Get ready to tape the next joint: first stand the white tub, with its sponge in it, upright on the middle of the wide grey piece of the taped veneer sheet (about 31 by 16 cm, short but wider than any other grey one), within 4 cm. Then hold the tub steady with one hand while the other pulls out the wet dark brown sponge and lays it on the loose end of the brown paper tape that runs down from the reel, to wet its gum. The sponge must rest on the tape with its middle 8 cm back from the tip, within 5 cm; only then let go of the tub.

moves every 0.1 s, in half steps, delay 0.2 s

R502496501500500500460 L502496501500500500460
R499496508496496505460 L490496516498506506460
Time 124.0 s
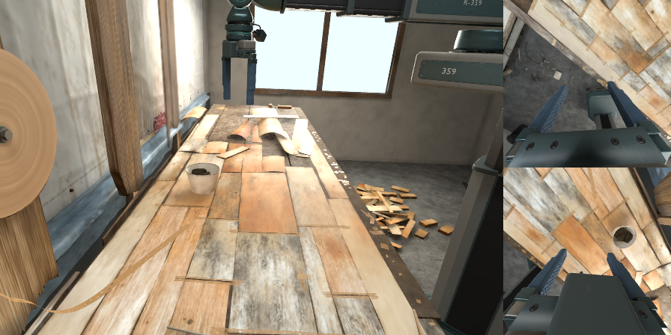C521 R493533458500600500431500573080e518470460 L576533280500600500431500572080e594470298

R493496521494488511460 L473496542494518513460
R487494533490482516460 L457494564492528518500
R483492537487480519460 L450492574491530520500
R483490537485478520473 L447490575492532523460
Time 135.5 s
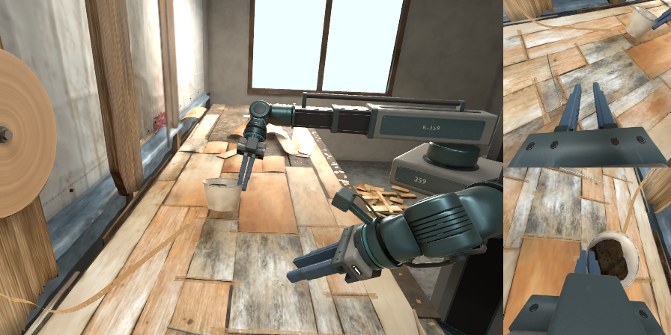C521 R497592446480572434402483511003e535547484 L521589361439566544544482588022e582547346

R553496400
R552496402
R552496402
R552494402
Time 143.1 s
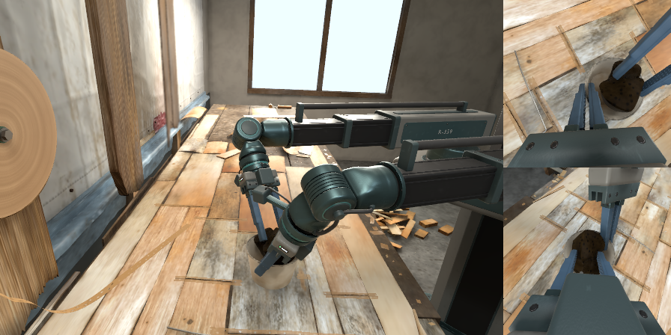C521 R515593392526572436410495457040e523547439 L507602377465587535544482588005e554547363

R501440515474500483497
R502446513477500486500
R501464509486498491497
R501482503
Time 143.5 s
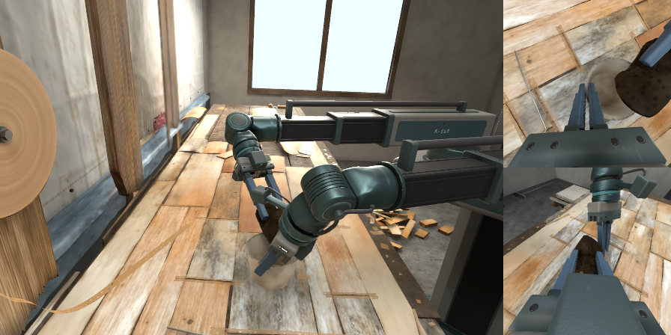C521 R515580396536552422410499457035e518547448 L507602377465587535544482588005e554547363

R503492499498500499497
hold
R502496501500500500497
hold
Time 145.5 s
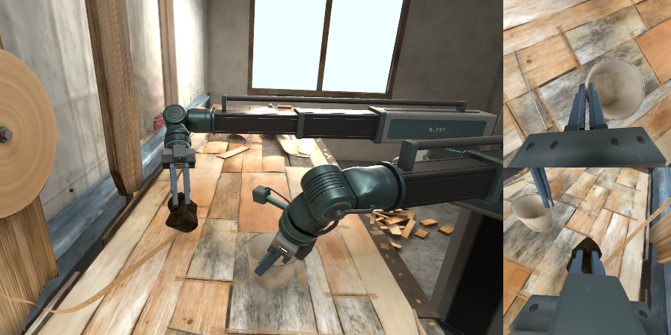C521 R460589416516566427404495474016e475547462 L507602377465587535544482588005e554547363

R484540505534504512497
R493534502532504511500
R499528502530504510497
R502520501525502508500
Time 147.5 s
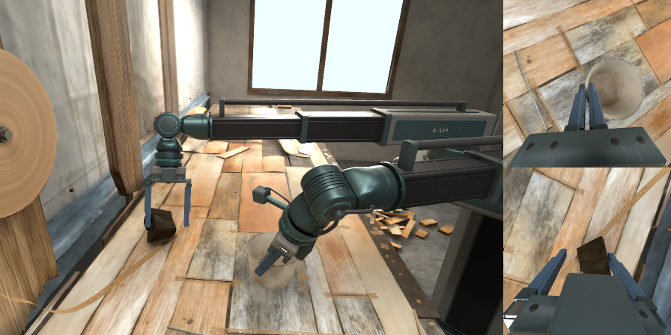C521 R451604420502591459403492477080e475547448 L507602377465587535544482588005e554547363

R504448514463498490500
R504440518461498489500
R504436518461496489500
R503434516464496488500
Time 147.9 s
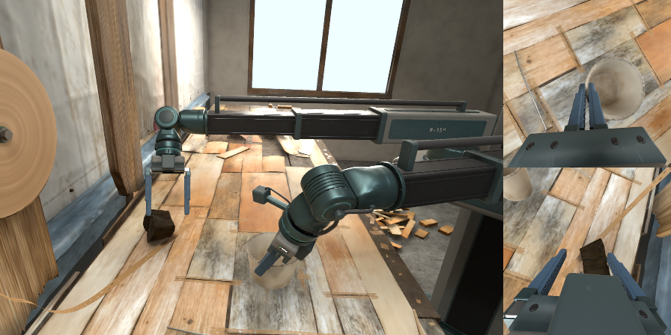C521 R452597422509579439403493477080e471547461 L507602377465587535544482588005e554547363

R503436516466498488500
R504448512475498492500
R504470508
R502486501496500499500
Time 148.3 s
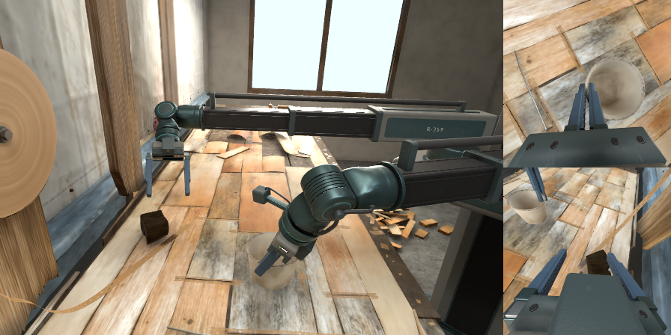C521 R452585426516560421403495477080e467547474 L507602377465587535544482588005e554547363

hold
hold
R503496499
hold
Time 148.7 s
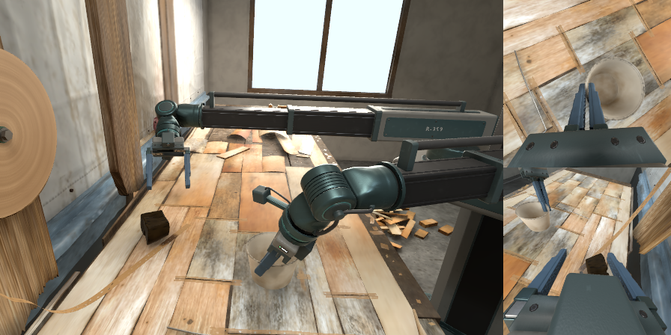C521 R452582427517554418403496477080e466547477 L507602377465587535544482588005e554547363

hold
R493506496504498506500
R480522491513494513500
R469534485519490519500
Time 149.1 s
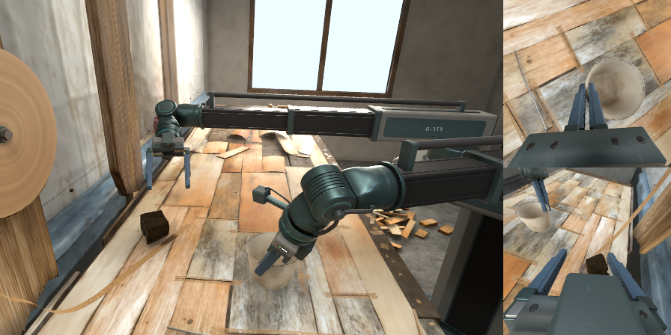C521 R452582427517555418403496477080e467547477 L507602377465587535544482588005e554547363

R463540483522490522500
R469542485525490521500
R481540487528492516500
R492542493532494513500
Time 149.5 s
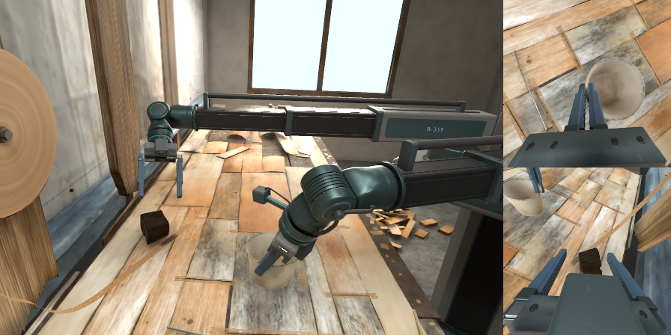C521 R446589424515566426405488470080e462547470 L507602377465587535544482588005e554547363

R499542496535496510500
R501542496538496506500
R503538497539496505500
R503530497536496506500
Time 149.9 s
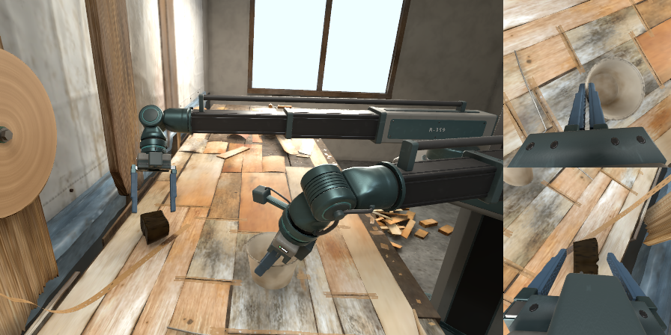C521 R443597423511579440408485463080e461547459 L507602377465587535544482588005e554547363

R503524499533496507497
R503516499528496505500
R503510499524498504500
R503504499516498503500
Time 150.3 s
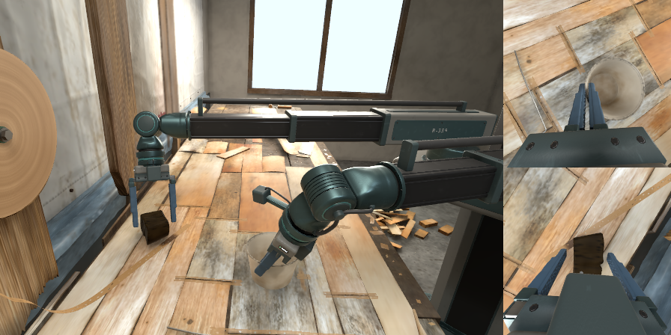C521 R443605422510592462410492458080e462547446 L507602377465587535544482588005e554547363

hold
hold
R502494501500500500497
R502494501500500500497
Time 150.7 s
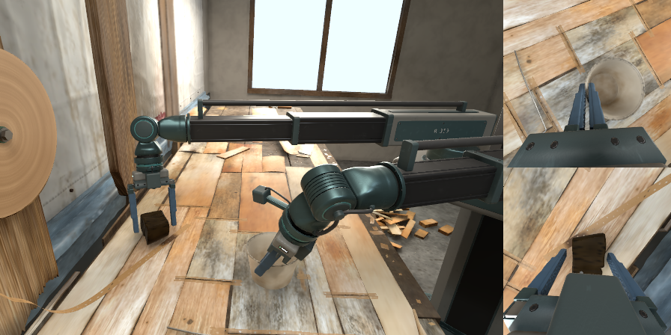C521 R443608422508597476411496455079e463547440 L507602377465587535544482588005e554547363

hold
R503494499500500500497
hold
R503494499500500500497
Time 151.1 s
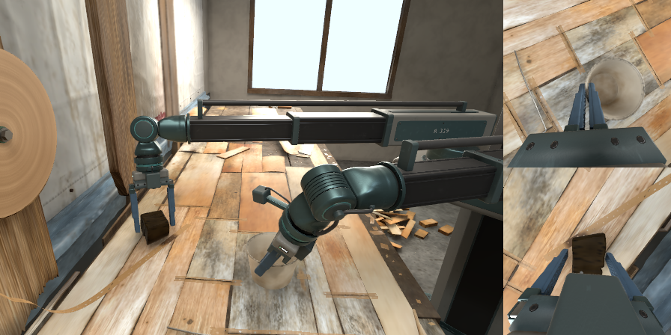C521 R443608422508597476411496455074e463547440 L507602377465587535544482588005e554547363

hold
R503492499496502499497
R504486499489504494500
R504480499482506492497
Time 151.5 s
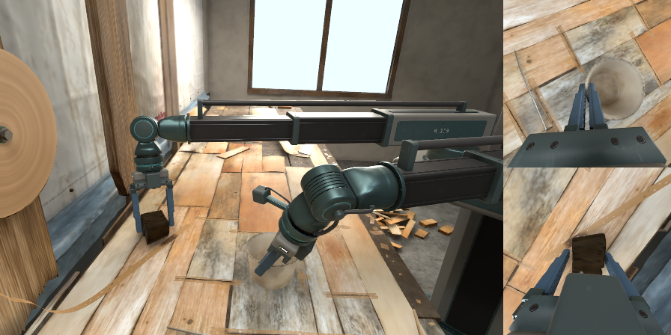C521 R443608422508597476411497455068e463547440 L507602377465587535544482588005e554547363

R507474498476506490500
R515470494474510489497
R525470489476514490500
R537474485481516494497
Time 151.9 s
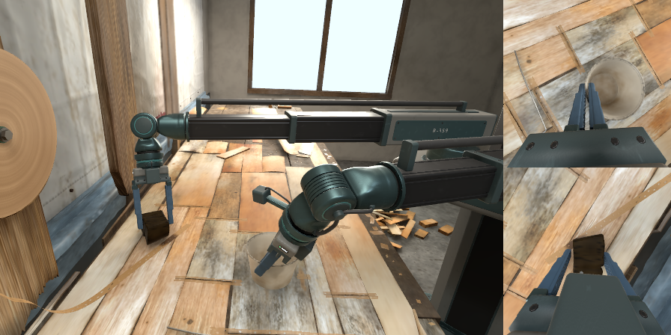C521 R444606422512593464409496459062e461547446 L507602377465587535544482588005e554547363

R542480481489518496500
R537486483494516498497
hold
R505494497500502500497
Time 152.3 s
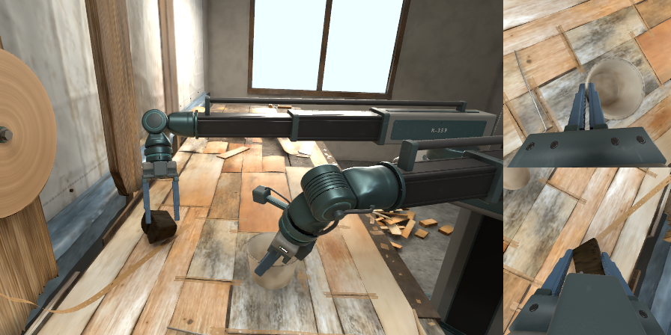C521 R450601419512586451405496470056e468547451 L507602377465587535544482588005e554547363

hold
R503494499500500500497
R502494501
R502494501500500500497
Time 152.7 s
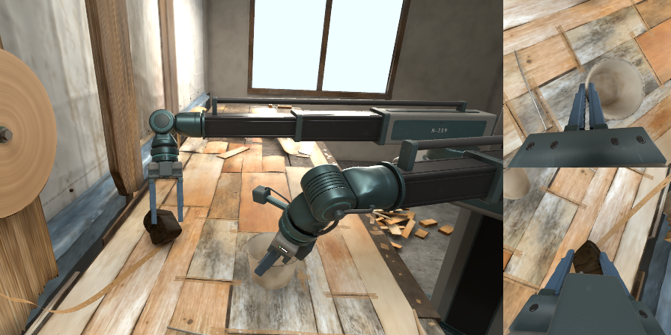C521 R452601417511586449404496474050e471547451 L507602377465587535544482588005e554547363

hold
R502496501500500500497
hold
R502496501502500501497
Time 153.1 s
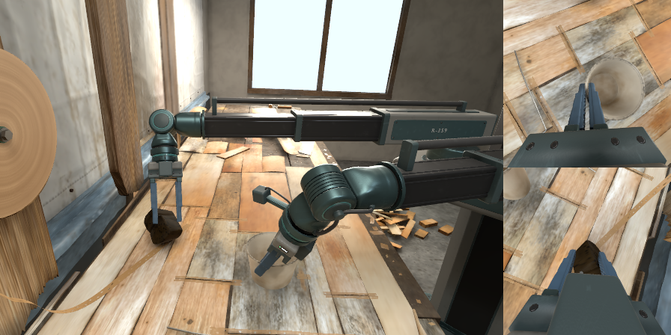C521 R452601417511585449404496474044e471547451 L507602377465587535544482588005e554547363

hold
R503494499500500500497
hold
R502494501500500500497
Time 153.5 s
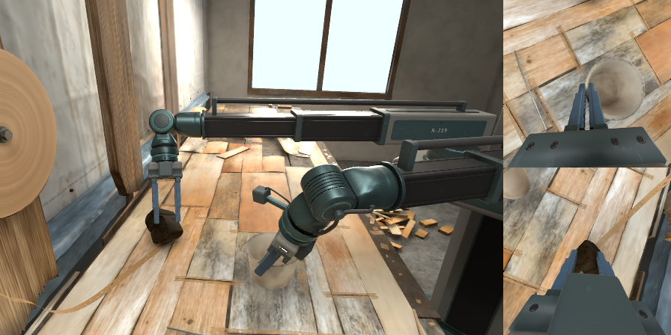C521 R452601418511586449404496474038e471547451 L507602377465587535544482588005e554547363

hold
R502496501500500500497
hold
R503496499500500500497
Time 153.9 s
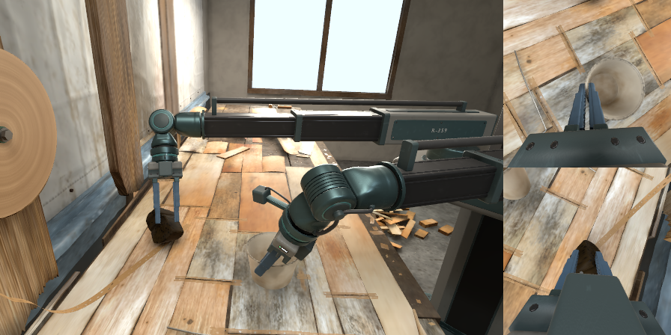C521 R452601418511585449404497474032e471547451 L507602377465587535544482588005e554547363

hold
R504496501500500500497
R508494507
R511494512500500500497
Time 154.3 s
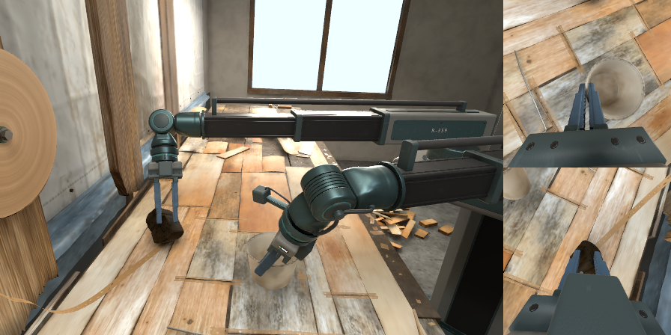C521 R452601417511585449404497474027e471547451 L507602377465587535544482588005e554547363

R516494516
R515494518499500502540
R515494518499500502540
R511494516500500500540
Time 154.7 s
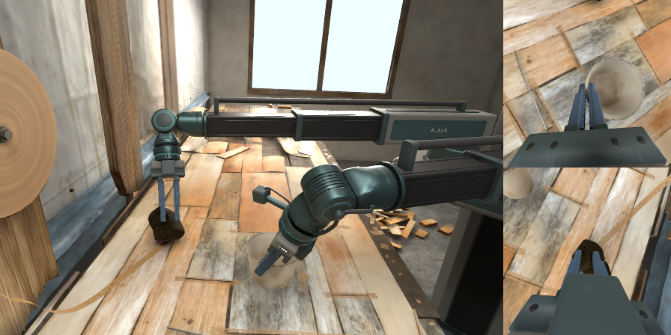C521 R454601419511585449404497474021e472547453 L507602377465587535544482588005e554547363

R508494513500498500540
R506492513498500499540
R504490512496500499500
R502486511494500498500
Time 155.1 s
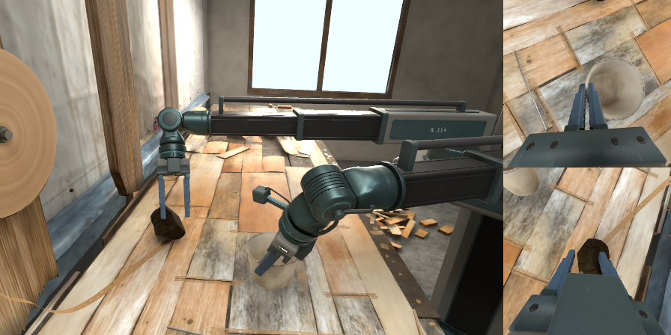C521 R456601423511585448404496473054e474547457 L507602377465587535544482588005e554547363

R499482510491500497500
R498474512485500495500
R494466517479498495500
R492460518477498494500
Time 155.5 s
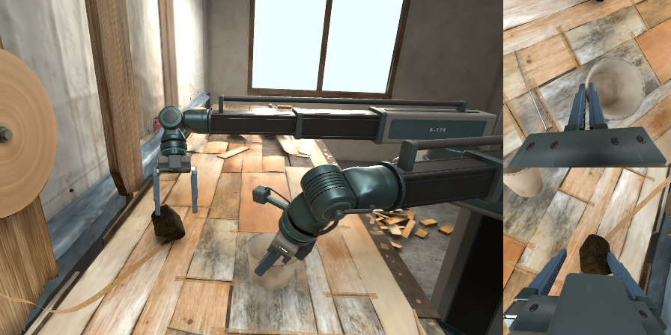C521 R456599425512582445404497474080e474547461 L507602377465587535544482588005e554547363

R490460518477498494500
R490464516481500494500
R495476509489500496500
hold
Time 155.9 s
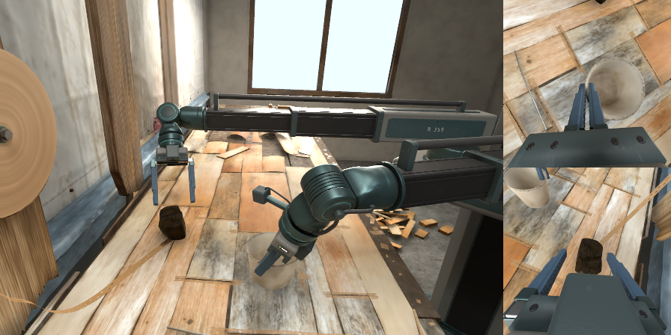C521 R454593429516572433404496473080e469547470 L507602377465587535544482588005e554547363

hold
hold
hold
L502496501498500499517
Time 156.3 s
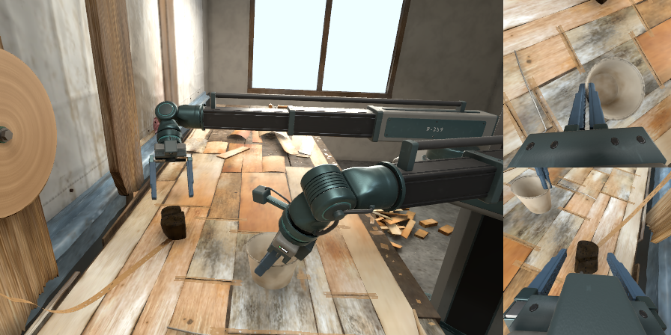C521 R453590430517568429404497473080e468547473 L507602377465587535544482588005e554547363

hold
hold
hold
hold
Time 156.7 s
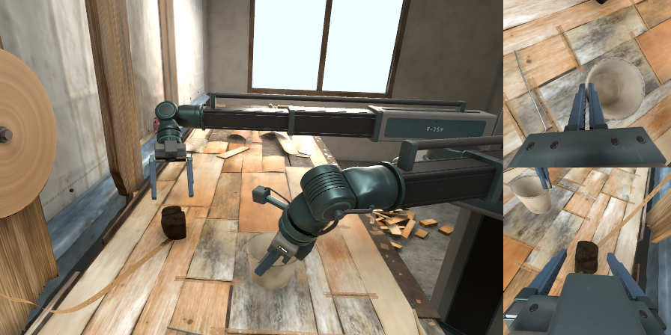C521 R453590430517568429404497473080e468547473 L507602377466587535544482588005e554547363

hold
hold
R504488506498500499500 L503490499501500504500
R506480513492500497500 L503482497504498512500
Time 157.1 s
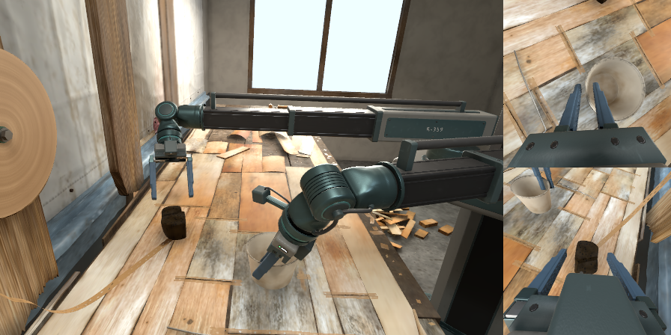C521 R453590430517568429404497473080e468547473 L507602377466587535544482588022e554547363

R508472520487500496500 L506472496511496518500
R508468522485498495500 L508466496513496523500
R507466523483498494500 L509458492512496527500
R507462528483498494500 L510450489513494530540
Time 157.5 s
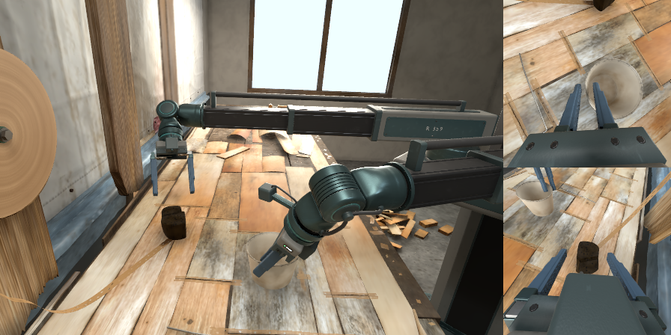C521 R454588432519564426404497473080e468547477 L508599376459583537544482588022e558547362

R510462527484500492500 L511446480513494532540
R508462526484500492500 L511444472511494531540
R508462526485498495500 L513440460510496533540
R507464523485498495500 L514438452507496534540
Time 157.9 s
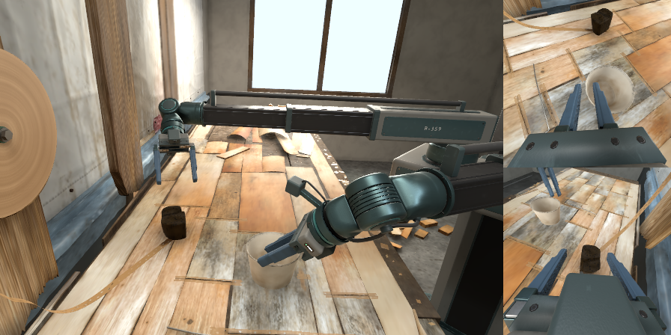C521 R455582438522554419404498473080e467547486 L509591374442569542544483588022e570547357

R508468522487498496500 L515438448507496534540
R506470519489500494500 L515440450507496530537
R506476513493500496500 L510454463505496523500
R504486506496500499500
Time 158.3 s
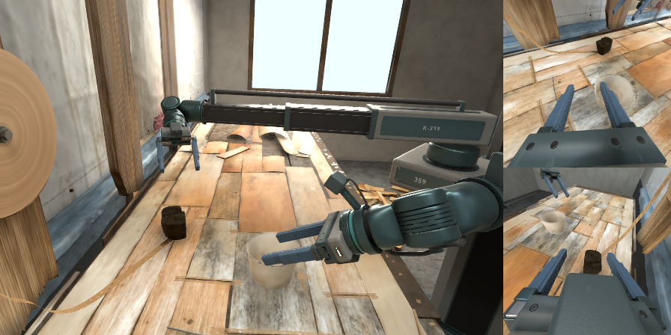C521 R456575443525544414404499472080e466547493 L512579365426551544545489589058e581547349

L503490497
hold
hold
hold
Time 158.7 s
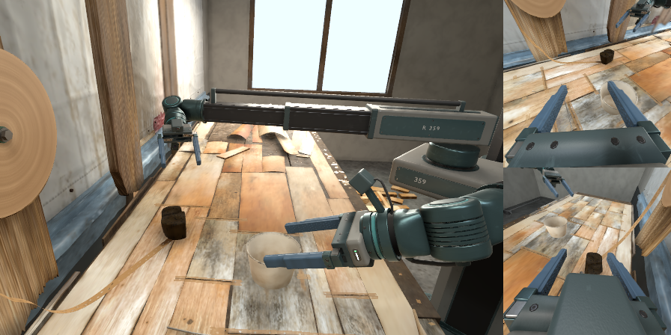C521 R457573444526541412404500472080e466547495 L513574360421543544544491589080e585547345

hold
hold
hold
hold
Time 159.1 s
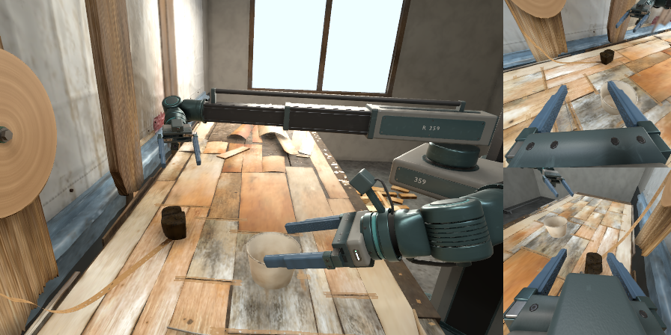C521 R457573444525541412404500472080e466547495 L513574360421543544544491589080e585547345

hold
hold
hold
hold
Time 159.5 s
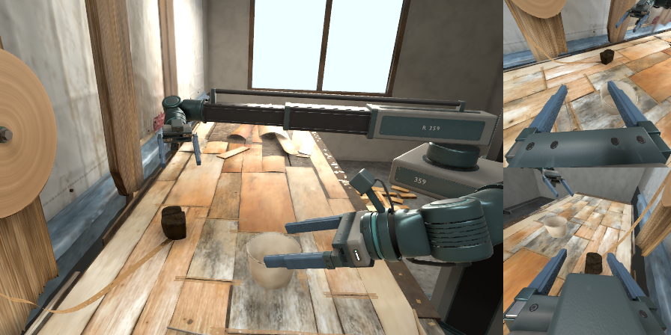C521 R457573444525541412404500472080e466547495 L513574360421543544544491589080e585547345

hold
hold
hold
hold
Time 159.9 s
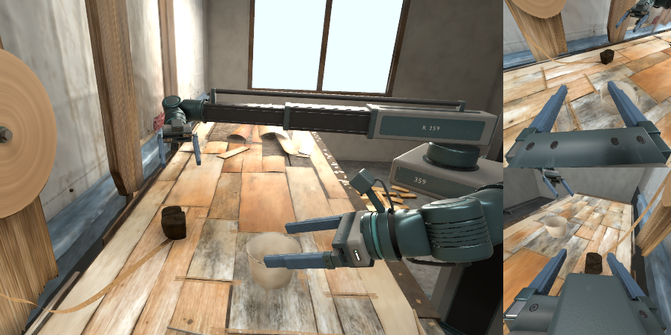C521 R457573444525541412404500472080e466547495 L513574360421543544544491589080e585547345

hold
hold
hold
hold
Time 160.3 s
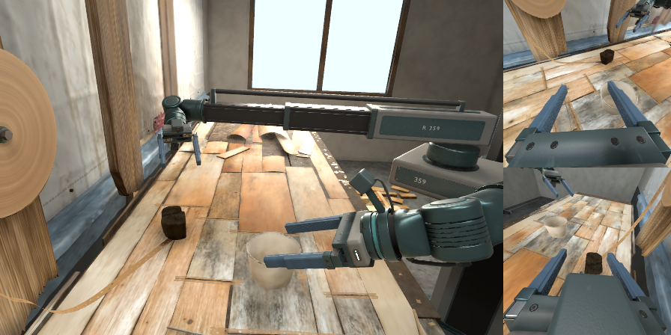C521 R457573444525541412404500472080e466547495 L513574360421543544544491589080e585547345

done
